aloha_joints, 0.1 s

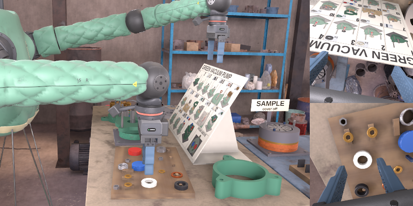R joints -51 91 49 116 89 -88 27, 585 -593 69, -1 0 -100, 0 100 0, 52. L joints 105 7 -89 68 -77 98 -119, 873 -147 297, 0 0 -100, 0 100 0, 110. Torso joints 548. Camera 508 -1324 389, 12 97 -22, 99 -11 3
[1.832, 0.128, -1.559, 1.182, -1.352, 1.704, -2.071, 1.00, -0.895, 1.591, 0.862, 2.032, 1.559, -1.536, 0.477, 0.48, 0.548]

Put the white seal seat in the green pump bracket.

[1.832, 0.129, -1.559, 1.183, -1.352, 1.704, -2.070, 1.00, -0.910, 1.601, 0.836, 2.025, 1.544, -1.489, 0.480, 0.48, 0.548]
